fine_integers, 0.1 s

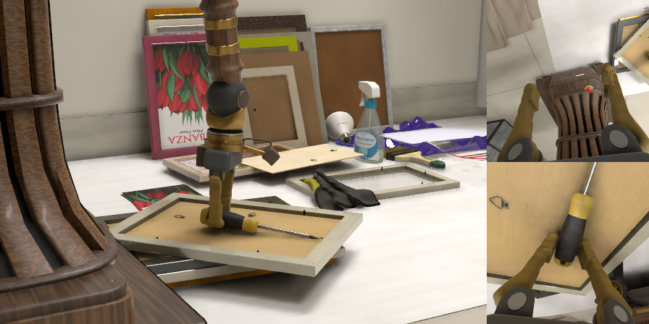R 254 -466 92, -1 9 -100, -74 67 7, 31. L 430 -21 456, 0 0 -100, 0 -100 0, 100. Camera -988 97 522, 87 -43 -24, -44 -90 -1
25381,-46573,9163,-12651,28382,1347,3086,43008,-2075,45629,31392,1,-41,10000

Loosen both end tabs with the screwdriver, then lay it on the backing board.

25030,-47032,9108,-12606,28293,1403,0,42993,-2080,45627,31404,3,-21,10000
